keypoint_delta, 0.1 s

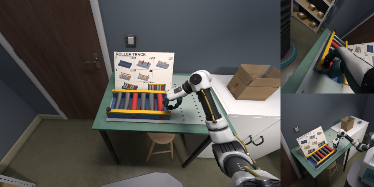R 172 525 416, 0 100 0, -100 0 6, 20, tips 15 28 124, 24 63 126, 6 63 125, -10 43 56, -22 42 51. Base. Camera 653, 0 71 71, 100 0 0

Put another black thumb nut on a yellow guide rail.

R493511498485500503515500501t501514496i499493498m501493498r500500500l501499501 B500500500
